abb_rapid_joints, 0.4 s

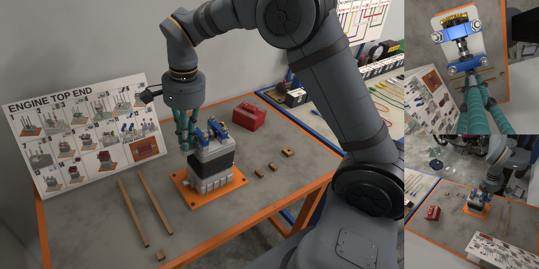R joints 63 -84 35 84 -20 72 63, 515 6 205, -1 0 -100, -89 -46 1, 14. Torso joints 789. Base. Camera 36 242 684, 65 -39 -65, -50 -87 2
MoveAbsJ [63.1,-83.7,34.8,84.2,-19.8,72.4,62.8], vmax, fine, tool0;
g_MoveTo 14.4;
Set_torso [789.2];
Set_base [0.0,0.0,0.0];

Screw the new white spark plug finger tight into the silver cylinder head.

MoveAbsJ [66.4,-87.1,36.6,80.9,-20.4,74.1,116.6], vmax, fine, tool0;
g_MoveTo 0.0;
Set_base [0.1,-0.1,0.0];
